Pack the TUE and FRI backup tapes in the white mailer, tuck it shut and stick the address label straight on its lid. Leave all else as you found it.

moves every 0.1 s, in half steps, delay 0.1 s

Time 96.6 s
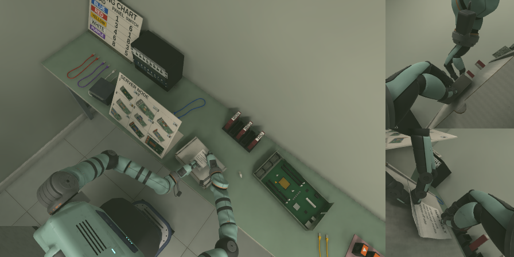C566 R553801338492585552488447584000t512534604i518542605m503541605e560746229 L537800324561562550453579460000t512463604i516455604m503455604e432774320

R497514497t501506498i499496498m500498499
R497510500t501512494i498489495m501495497
Rt503518490i498484492m501492495 L499498501500502500500
Rt503513493i498486493m501492496
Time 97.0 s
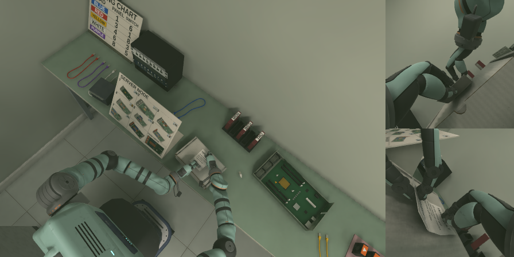C566 R553802338492585553488447584000t511539602i517541605m504541605e559748229 L537799324561562550453579460000t512463604i516455604m503455604e432773321

Rt502508497i499490496m500494498
Rt502503499i500493497m499496499 Lt500493497i500507497m500504498
Rt501502500i500494498m499497500 Lt500498499i500502499m500501499
Rt502503500i499494498m500497499 Lt500501500i500499500m500499500
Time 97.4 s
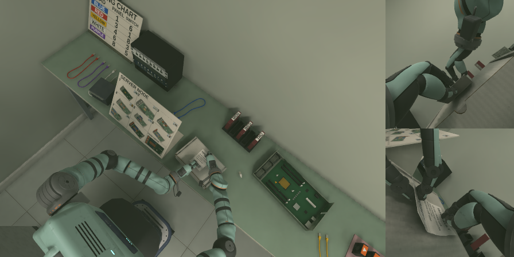C566 R553802338492585553487447584000t511539602i518540605m503541605e559748229 L537799324561562550453579461000t512464604i516455604m503455604e432773321

Lt500501500i500498500m500498500
Lt500502500i500498500m500498500
Lt500502500i500497500m500497500
Lt500508500i500494500m500494500
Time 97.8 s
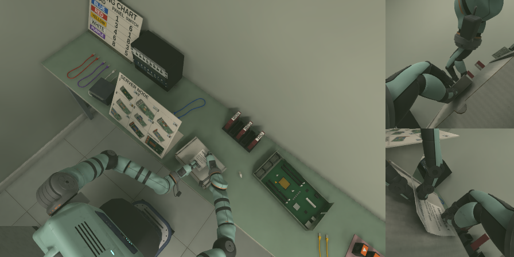C566 R553802338492585553488447584000t511539603i518542605m504541605e559748229 L537799324561562550453579461001t512466604i516452604m503453604e432773321

Lt500510500i501495501m500495501
Lt500511500m500496501
Lt500509500m500498501
L494496497
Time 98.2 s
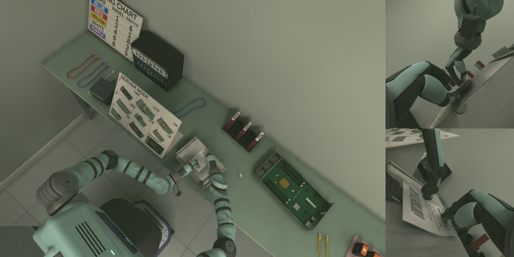C566 R553802338492585553488447584000t511539603i518542605m504541605e559748229 L537800324561562550453579461015t513475604i517447605m503448604e432773321

R499510501 L483494486t500504501i500499501
R500514503 L471488475i500502501m500502501
Ri499493497 L468476478499502501500t500500501i500505500m500504500e476500511
R500512500 L479472494496506504500t500498500i500507499m500505500e482488525
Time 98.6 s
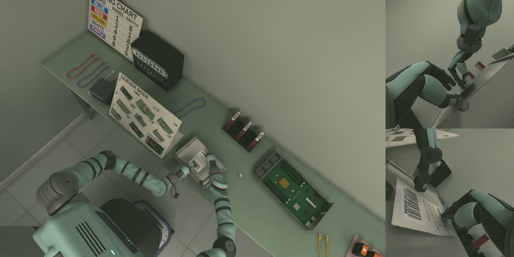C566 R553802338492584553487446583000t512540603i518542606m504542605e559748230 L532797320561562549452578461018t513480605i517449606m503449605e428774322

R501498499 L499476518496510507500i500507500m500505500
R504484496 L518482536495512509500i500505500m500505500
R512486481i499494498m500497498 L530492544495512509500i500505500m500505500
R516496466t502504498 L533502544495510509500t500499500
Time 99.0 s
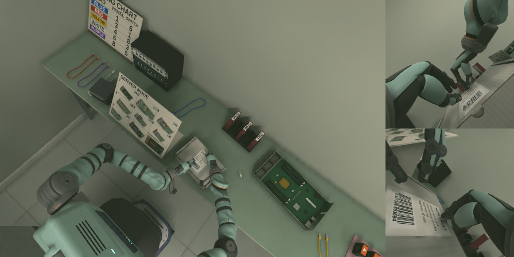C566 R554801337492585552488447584000t511538603i518542605m503541605e561746227 L535794327561568541444574462010t513477605i517456606m503455605e428768329

R508510471t502505498i499493497 L534508543495510509500t500494499i500505499m501501500
R500520486 L534508543496510507500t500497500i500502499m500502500
R498516496t502506498i498491496m501495498 L535510547496510507500t500494500m500502500
Rt502501500i499493498m501495499 L533512547495510509500t500495500
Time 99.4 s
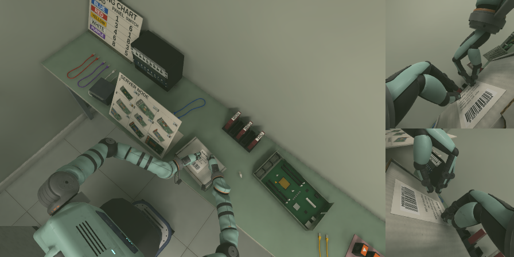C566 R556802333492584553487446583000t511541602i518542605m503544605e561748225 L543797337560572535437569464003t513473604i517459605m503457605e433762333

L521508530t500495500
L509502511499502501500t500495500
L501498501t500495500
Lt500495500
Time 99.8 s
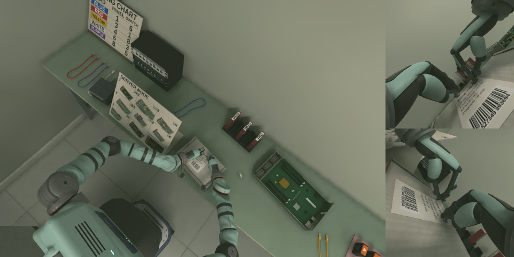C566 R556802333492584553487446583000t511540602i519541605m504543606e561748224 L546798340559574532434567465000t513468605i518458605m503458605e435760333

Lt500497499m500501500
Lt501491497i500506498m500503499
hold
Lt500497499i500503499m500501500
L503498500i499503499
hold
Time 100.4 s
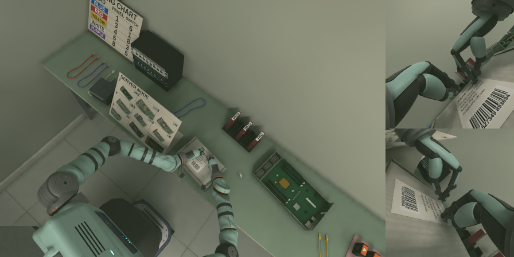C566 R556802333492584553487446583000t511540602i519541605m504543606e561748225 L546798340559574532434567465000t513466604i518458605m503460605e435760333

L500498500
hold
L500506503t501496499
L502516507
L503524508
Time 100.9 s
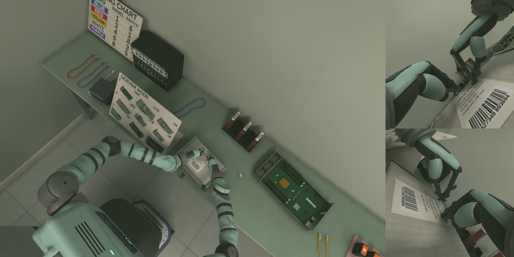C566 R556802333492584553487446583000t511540602i519541605m504543606e561748225 L546799341559574532435567465000t512466604i518458605m503460605e436761332

L502526510
L490520499
L472516480t500494498i499508497m501502498
L458512463t501495498i499511496m501505497
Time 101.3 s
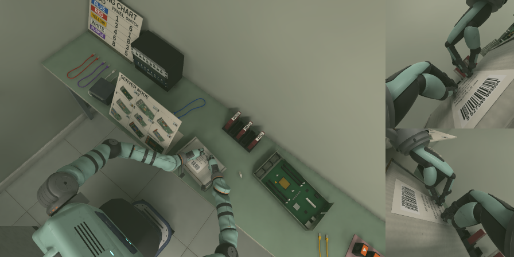C566 R556802333492584553487446583000t511540603i519541605m504543606e561748225 L545803340559574532435567465000t513460602i518455606m503457606e434763331

L452510458t501500500i499508497m501505498
L453510456i499508497m500506498
L453510456
L465500464
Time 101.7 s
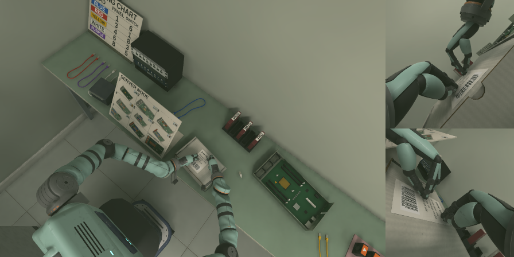C566 R556802333492584553487446583000t511540603i519541605m504543606e561748225 L536804331559574532435568465000t512459602i518455606m503456607e426766331

L484482479
L512472493m501503498
L541476503t501496498i499507497
L560486509t501494498i499508497m500501498
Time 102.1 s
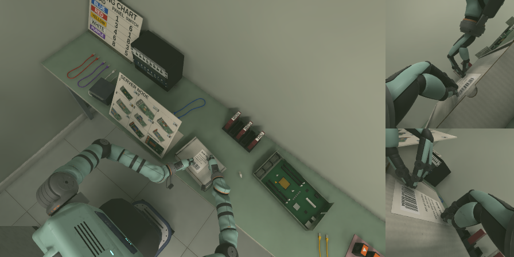C566 R556802333493584553487446583000t511540603i519541605m504543606e561748225 L535800327559574532435567465000t512463603i518457606m503460605e428765332

L571494512t501493497m500502498
L558508508t502492497i499508497
L530530503t502491496i498509496m500503498
L498532493t501494498i499507497m500502499
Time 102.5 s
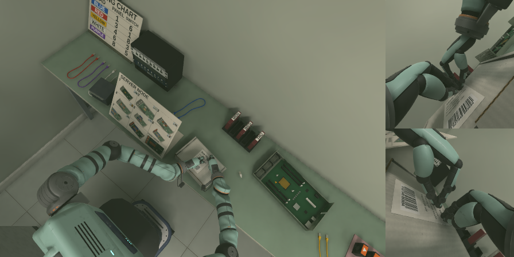C566 R556802333492584553487446583000t512540603i519541605m504543606e561748225 L547800329559574532435567465000t512462603i518458606m503460605e437764329

L472516474t501501500i500503499m501500500
L458510463t502500501i500507498m501504499
L455510460
L465508470
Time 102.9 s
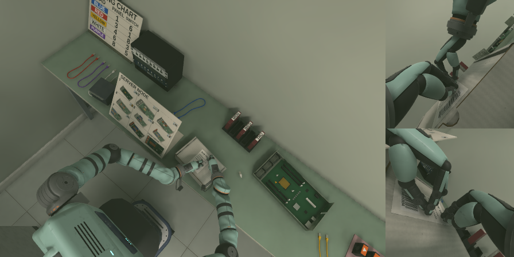C566 R556802333492584553487446583000t512540603i519541605m504543606e561748225 L542804324559574532435568465000t512459602i519456606m503456607e433768327

L483508486t501501500
hold
hold
hold
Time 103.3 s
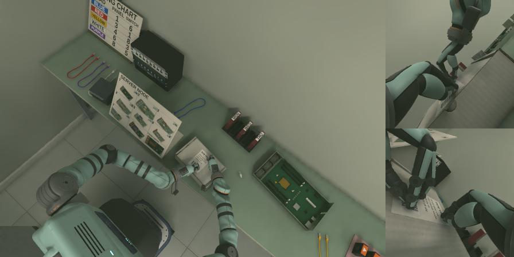C566 R556802333492584553487446583000t512540603i519541605m504543606e561748225 L539804321559574532435568465000t512459602i519457606m503455607e431769326

R502480489t502499500i499496498m500497498 L486470500t502502501i499504498m500505497
R506446476t501491502i499504501m499505500 L472434504t501510502i499496500m500496498
R507426460t501483502i499515501m500515500 L452422507t501517502i501486501m500485500
R505432442t501481501i499518501m500518500 L430432508t501519501i500484500m499482500
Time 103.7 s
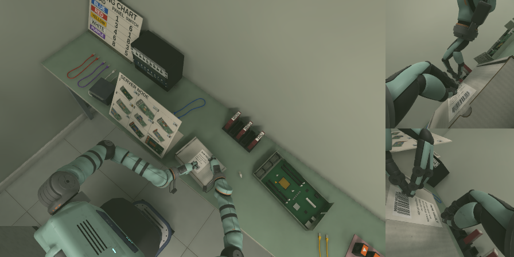C566 R557794328492585552488447584001t512533604i519546606m503547605e567741218 L534794322559575532434567465003t512468604i518453606m503452605e426765332

R505444428t501485500 L415444508i499486500m500488500
R505454422t500492500i499508499 L413454511t500507500i499492499m501493500
R507460422 L416458514
R510462422 L416458517
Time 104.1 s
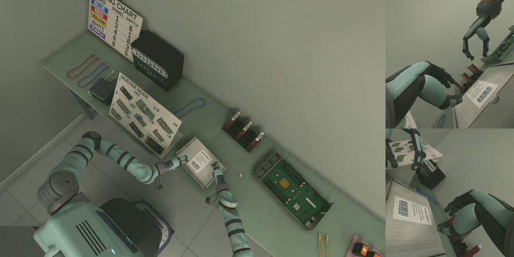C566 R559783312493585553488447584029t513518604i518560605m504560605e572732202 L516783324559574532434567465029t513482604i518440605m504440605e410759340

R510460422i500501500 L414458516
R508462428 L418460514
R503476453 L446476507
R499492483500500500500 L480490501
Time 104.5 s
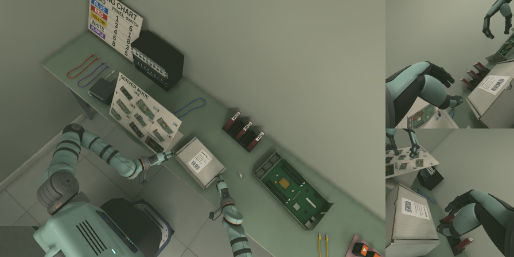C566 R561776298493585552488447584030t512518605i517561605m504560605e573725188 L500776327559574532434567465030t512482604i518439605m504439605e395751343

hold
hold
hold
R497496497
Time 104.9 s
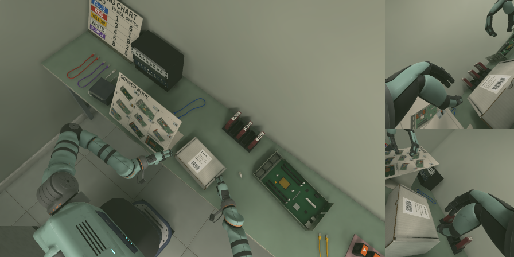C566 R561777298492585552488447584030t512518605i517561605m504561605e573725188 L501776328559574532434567465030t512482604i518439605m504439605e395750343

L494496497
L493496496
hold
hold
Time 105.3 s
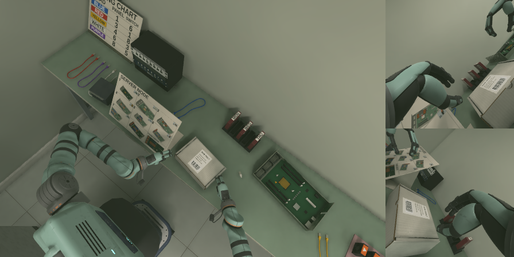C566 R561776297493585552488447584030t512518605i517561605m504561605e573725188 L500776327559574532434567465030t512482604i518439605m504439605e394750343

hold
hold
hold
hold
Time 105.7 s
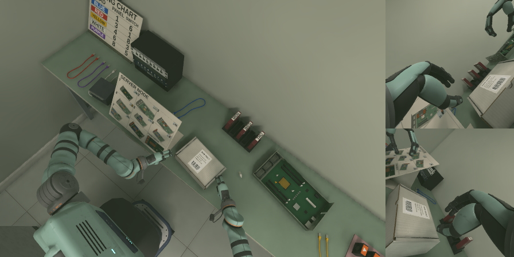C566 R561776298492585552488447584030t512518605i517561605m504561605e573725188 L500776327559574532434567465030t512482604i518439605m504439605e394750343

hold
hold
hold
hold
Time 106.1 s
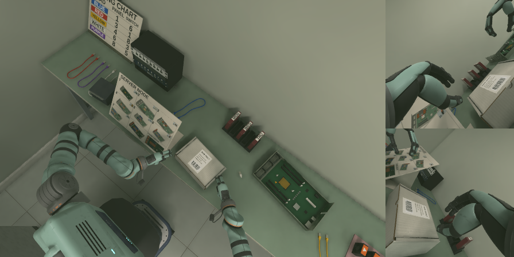C566 R561776297493585552488447584030t512518605i517561605m504561605e573725188 L500776327559574532434567465030t512482604i518439605m504439605e394750343

hold
hold
hold
hold
